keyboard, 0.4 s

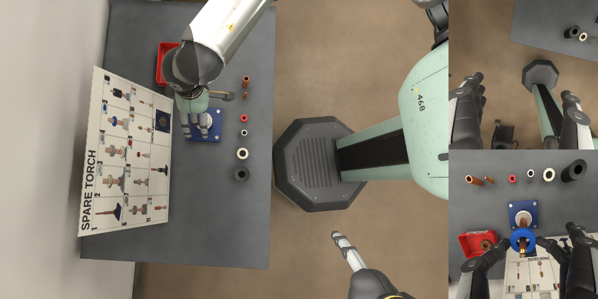R -73 672 209, 1 100 1, -5 1 -100, 41, tips 0 -30 145, 23 78 145, 0 28 146, -23 78 145. L 233 535 -179, 0 100 0, -9 0 100, 126, tips 0 76 145, 23 -74 147, 0 -74 147, -23 -74 147. Base. Camera 880, 0 99 14, 100 0 0

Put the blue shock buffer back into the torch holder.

R> f34 x15
